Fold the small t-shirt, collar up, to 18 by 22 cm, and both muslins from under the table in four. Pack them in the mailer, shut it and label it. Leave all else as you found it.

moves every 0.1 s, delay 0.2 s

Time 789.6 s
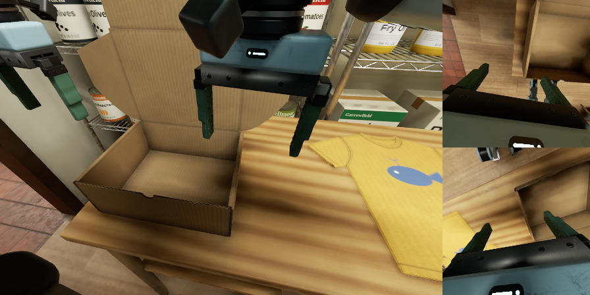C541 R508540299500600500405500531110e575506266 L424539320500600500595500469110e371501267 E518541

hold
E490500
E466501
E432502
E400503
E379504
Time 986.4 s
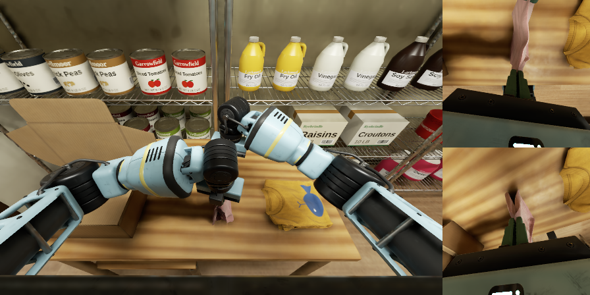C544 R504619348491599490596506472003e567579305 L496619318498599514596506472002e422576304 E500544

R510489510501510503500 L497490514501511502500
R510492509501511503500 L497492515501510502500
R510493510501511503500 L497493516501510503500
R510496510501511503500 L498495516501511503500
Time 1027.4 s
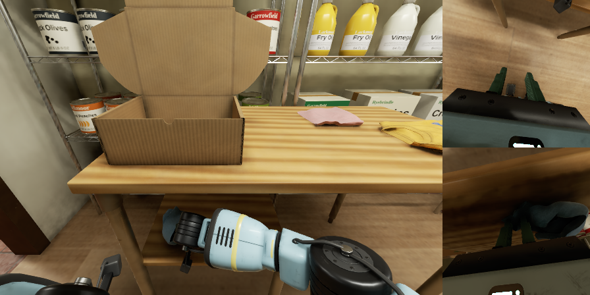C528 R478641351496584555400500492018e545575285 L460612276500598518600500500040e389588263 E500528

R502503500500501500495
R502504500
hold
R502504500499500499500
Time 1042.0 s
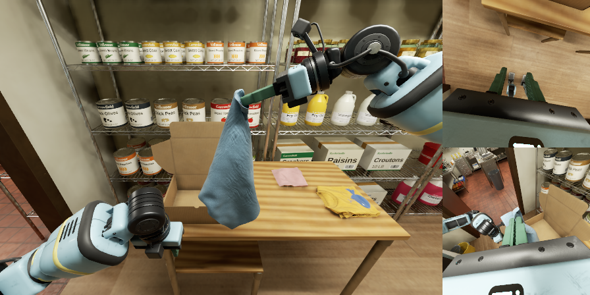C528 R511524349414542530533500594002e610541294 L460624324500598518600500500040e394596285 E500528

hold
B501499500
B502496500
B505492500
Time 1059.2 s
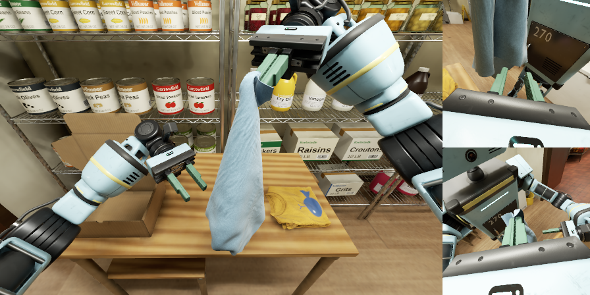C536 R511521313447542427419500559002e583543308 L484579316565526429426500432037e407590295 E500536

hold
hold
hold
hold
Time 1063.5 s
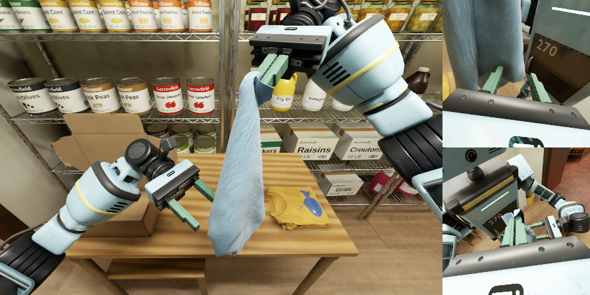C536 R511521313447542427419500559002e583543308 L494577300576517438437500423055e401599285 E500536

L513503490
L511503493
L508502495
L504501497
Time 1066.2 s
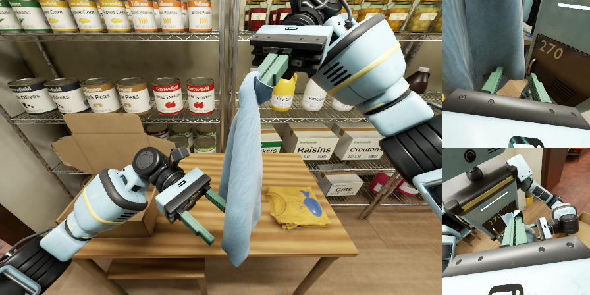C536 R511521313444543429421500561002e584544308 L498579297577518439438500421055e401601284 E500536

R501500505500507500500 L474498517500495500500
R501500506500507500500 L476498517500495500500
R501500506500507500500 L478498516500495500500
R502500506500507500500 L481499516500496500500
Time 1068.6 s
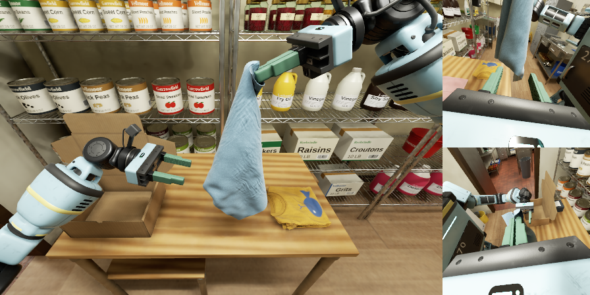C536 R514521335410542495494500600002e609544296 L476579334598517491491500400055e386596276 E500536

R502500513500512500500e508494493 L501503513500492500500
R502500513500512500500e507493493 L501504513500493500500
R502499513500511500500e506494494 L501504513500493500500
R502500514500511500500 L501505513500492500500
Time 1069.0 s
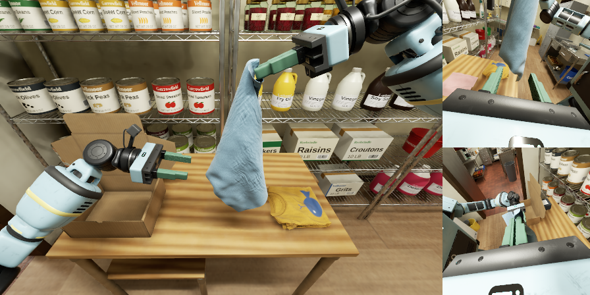C536 R515521340410542511512500599002e612542293 L476580340598517503503500400055e386597276 E500536

R502501514500511500500 L501505512500492500500
R502499511500510500500 L500503510500494500500
R502500508500507500500 L501502507500495500500
R501500504 L501501504
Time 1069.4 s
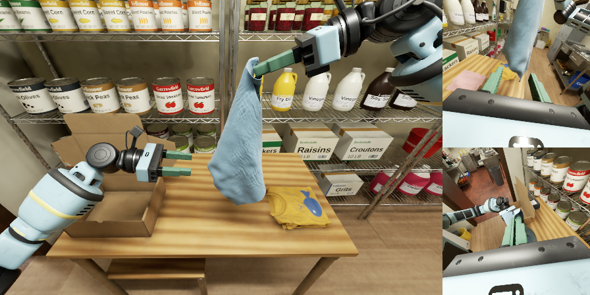C536 R516521346413542525528500596002e614540292 L476582345598517513514500401055e386597275 E500536

hold
hold
hold
hold
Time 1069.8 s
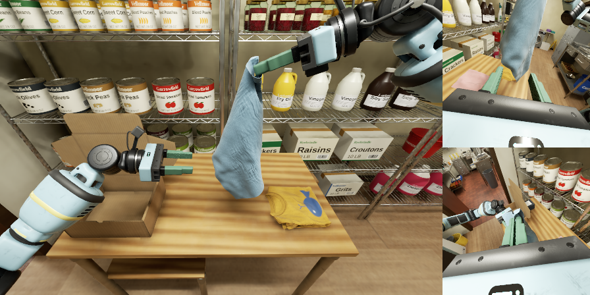C536 R516521348414542529532500595002e614540292 L476583347597517517517500401055e386598275 E500536

hold
hold
hold
hold
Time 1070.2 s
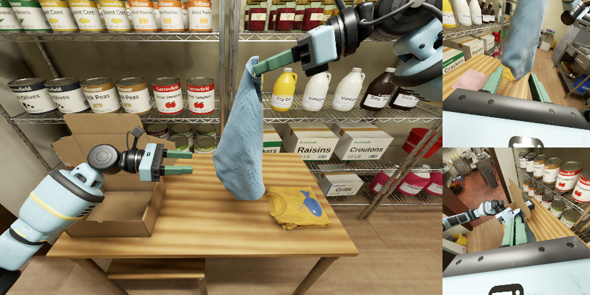C536 R516521348414542529532500595002e614540292 L476582347597517517517500401055e386598275 E500536

hold
hold
hold
hold
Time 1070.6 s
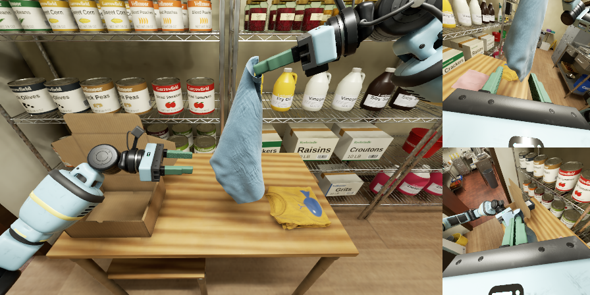C536 R516521347414542529532500595002e614540292 L477582347597517517517500401055e386598275 E500536

hold
hold
hold
hold
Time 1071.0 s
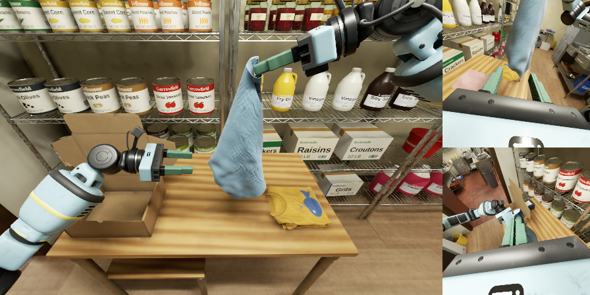C536 R516521347414542529532500595002e614540292 L476582347597517517517500401055e386598275 E500536

hold
hold
hold
hold
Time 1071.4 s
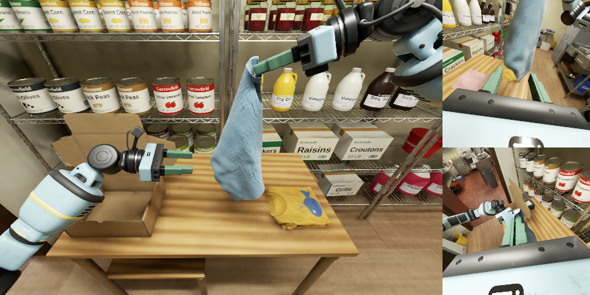C536 R516521347414542529532500595002e614540292 L476582347597517517517500401055e386598275 E500536

hold
hold
hold
hold
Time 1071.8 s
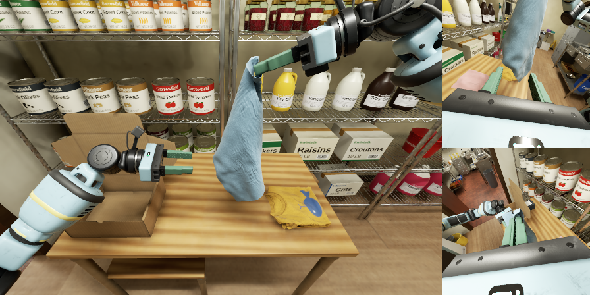C536 R516521347414542529532500595002e614540292 L476582347597517517517500401055e386598275 E500536

hold
hold
hold
hold
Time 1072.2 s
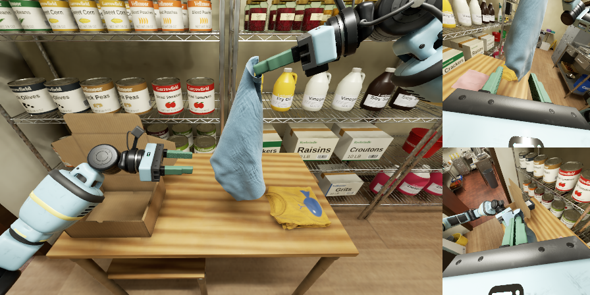C536 R516521347414542529532500595002e614540292 L476582347597517517517500401055e386598275 E500536

hold
hold
hold
hold
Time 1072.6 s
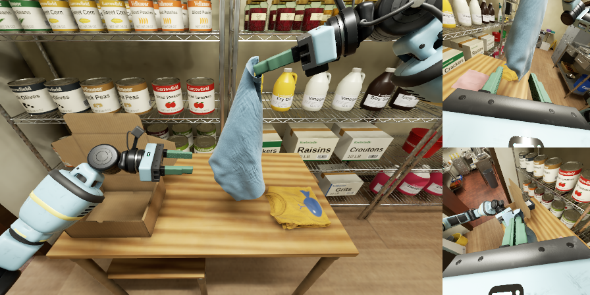C536 R516521347414542529532500595002e614540292 L476582347597517517517500401055e386598275 E500536

hold
hold
hold
hold
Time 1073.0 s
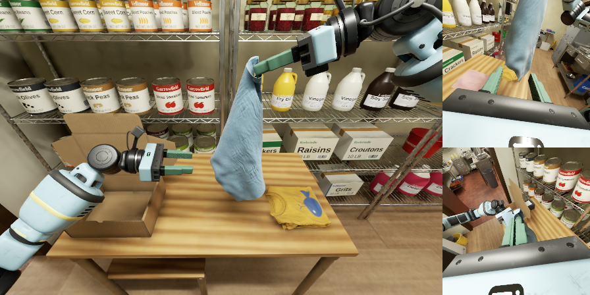C536 R516521347414542529532500595002e614540292 L476582347597517517517500401055e386598275 E500536

hold
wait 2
L500500500500500500504
R500500500500499500500 L502500500500501500500
R500500500500497500500 L504500500500502500508
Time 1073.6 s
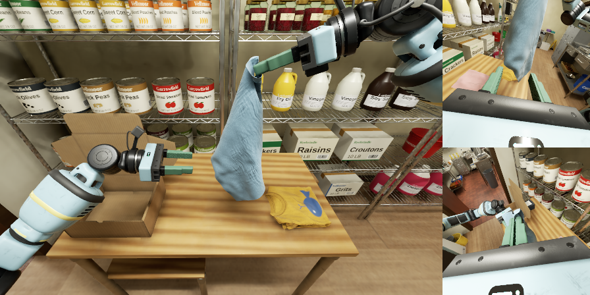C536 R516521347414542529532500595002e614540292 L476582347597517517517500401055e386598275 E500536

R500500500500495500500 L506500500500504500500e503497507
R500500500500494501500 L507499500500505500506e505497508
R500500501500493500500 L508499500500505500500
R500499500500492500500 L508498500500505500505
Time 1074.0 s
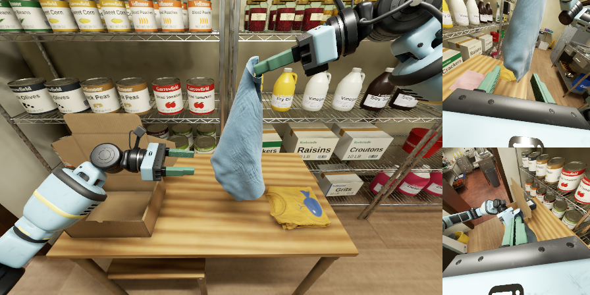C536 R516521347413542524527500596002e613541293 L478582347598517513513500401070e388597277 E500536

R499500500500492500500 L508500500500505500500
R499501500500493500500 L508499500500505500506
R500500500500493500500 L508498500500505500500
R500500500500493500500 L508499500500505500505
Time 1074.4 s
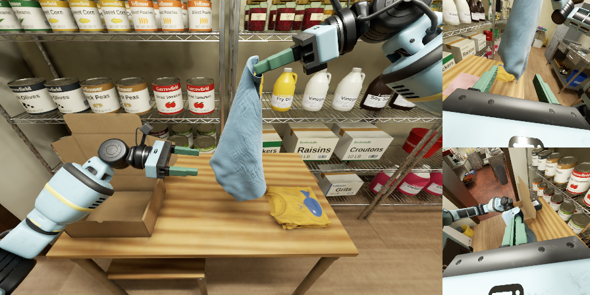C536 R516521347410542514516500599002e610542296 L482582347598517505505500400081e392597281 E500536

R500500500500493500500 L508499500500505500500
R500500500500493500500 L508499500500505500506
R500500500500493500500 L508499500500505500500
R501500500500493500500 L508499500500504500503
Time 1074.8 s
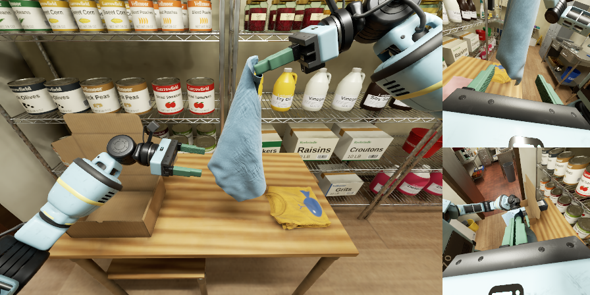C536 R516521347409542505505500600002e606543298 L485581347599517498498500400092e396596285 E500536

R500500500500494500500 L506499500500504500500
R500500500500496500500 L504500500
R500500500500498500500 L502500500500501501500
R500500500500499500500
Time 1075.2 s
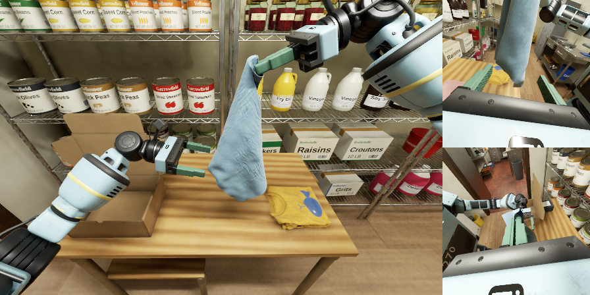C536 R516521347409542496496500600002e603543300 L488581347598517491491500400095e399595287 E500536

hold
hold
hold
hold
hold
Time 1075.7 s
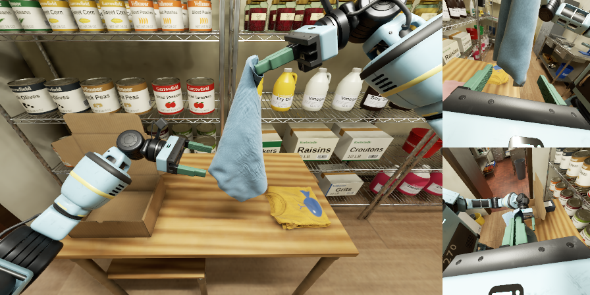C536 R516521348409542495494500600002e603543300 L489581347598518491491500400095e399595288 E500536

hold
hold
hold
hold
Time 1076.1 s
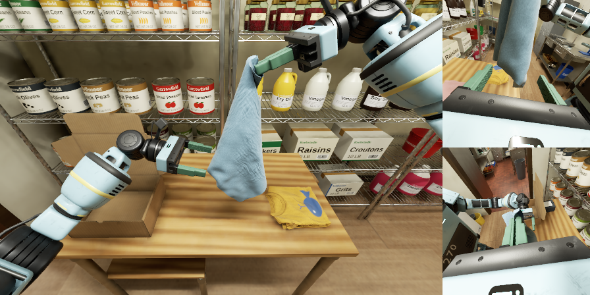C536 R516521347409542495494500600002e603543300 L489581347598518491491500400095e399595288 E500536

hold
hold
hold
hold
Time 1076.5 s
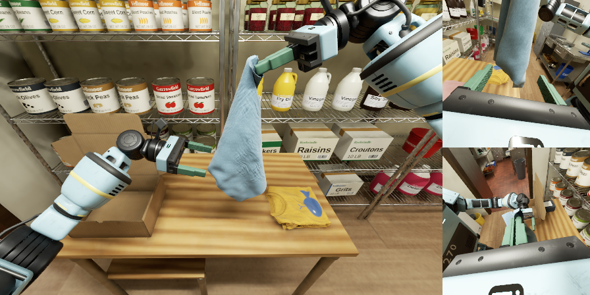C536 R516521347409542495494500600002e603543300 L489581347598518491491500400095e399595288 E500536

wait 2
L503501500
L507501500
L511502500
L514502500
L515503500
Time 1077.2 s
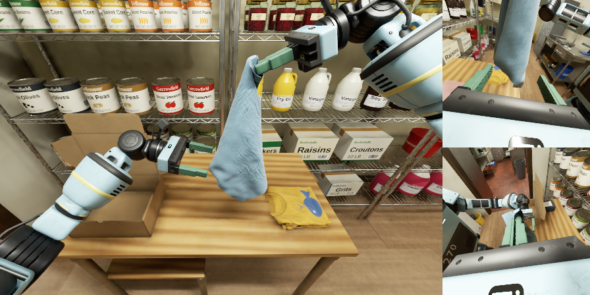C536 R516521348410542495494500600002e603543300 L491581347598518491491500400095e401595288 E500536

L515503500
L515503500
L514502500
L512502500
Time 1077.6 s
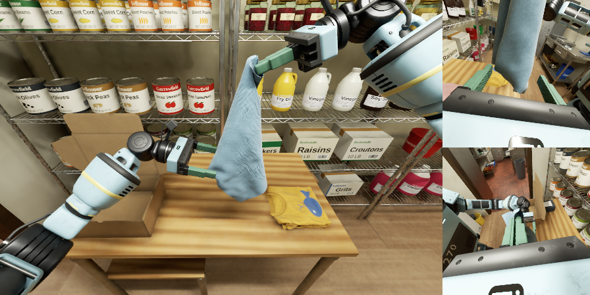C536 R516521348410542495494500600002e603543300 L497583347598518491491500400095e405596290 E500536

L508502501
L504501500
L501500500
hold
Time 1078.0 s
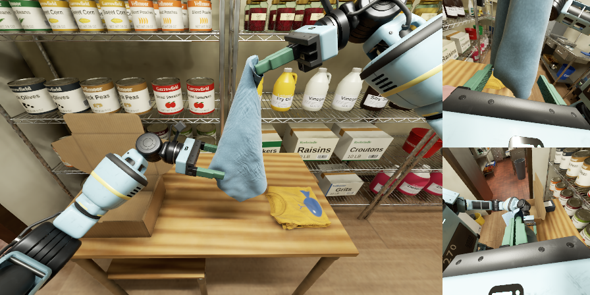C536 R516521347409542495494500600002e603543300 L501583347598518491491500400095e407597291 E500536

L500500500500500500475
hold
hold
hold
